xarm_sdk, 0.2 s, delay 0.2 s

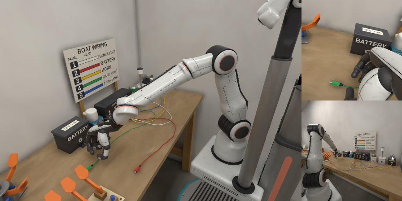R 489 513 860, -8 37 -92, 100 2 -8, 15, tips 24 41 155, 25 93 157, 9 61 105, -14 57 94, -30 56 85. Base. Camera -109 814 1459, 58 -67 -46, -77 -64 -3
arm.set_servo_cartesian([489.2, 513.1, 859.5, -175.0, -21.9, 89.3])
arm.set_gripper_position(95)
arm.move_thumb(24.2, 40.5, 154.5)
arm.move_index(24.8, 92.7, 156.8)
arm.move_middle(9.2, 61.4, 105.3)
arm.move_ring(-13.8, 56.8, 94.0)
arm.move_little(-30.1, 55.7, 84.7)
base.move(0.0, 0.0, 0.0)

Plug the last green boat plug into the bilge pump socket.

arm.set_servo_cartesian([489.0, 525.7, 858.7, -174.9, -22.5, 89.2])
arm.set_gripper_position(93)
arm.move_thumb(24.3, 40.6, 154.5)
arm.move_index(24.8, 92.7, 156.7)
arm.move_middle(9.2, 61.4, 105.4)
arm.move_ring(-13.9, 57.2, 93.9)
arm.move_little(-29.8, 55.7, 84.8)
